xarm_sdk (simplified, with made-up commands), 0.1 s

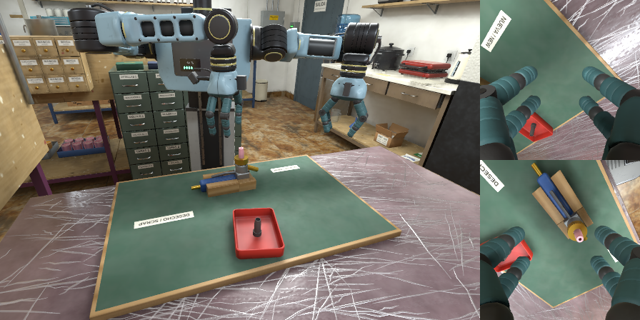R 399 86 217, -2 3 -100, -95 32 3, 70, tips 19 -43 131, 19 43 131, -19 43 131, -19 -43 131. L 370 395 197, 8 -5 -100, 50 87 0, 45, tips 19 30 131, 19 -31 131, -19 -30 131, -19 30 131. Base. Camera 1004 107 435, -88 2 -47, 2 100 1
right.set_servo_cartesian([398.8, 86.2, 216.6, 178.2, 1.1, -108.7])
right.set_gripper_position(535)
right.move_thumb(18.7, -43.3, 130.7)
right.move_index(18.6, 43.2, 131.2)
right.move_middle(-18.6, 43.2, 130.9)
right.move_ring(-18.6, -43.2, 130.7)
left.set_servo_cartesian([370.4, 394.7, 197.5, -179.9, 5.0, 150.0])
left.set_gripper_position(340)
left.move_thumb(18.6, 30.1, 130.8)
left.move_index(18.6, -30.8, 130.9)
left.move_middle(-18.6, -30.2, 131.0)
left.move_ring(-18.6, 30.3, 130.8)
base.move(0.0, 0.0, 0.0)

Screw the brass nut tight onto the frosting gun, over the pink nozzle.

finish()
